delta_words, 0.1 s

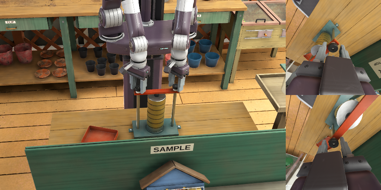R -4 904 1204, 0 100 0, 80 0 -59, 44. L 167 903 1223, 0 100 -1, 68 -1 -74, 44. Base. Camera 1168, 1 62 79, 100 -2 0

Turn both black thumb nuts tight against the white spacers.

R near 1 ccw 22 L right 0 ccw 22 B500500500
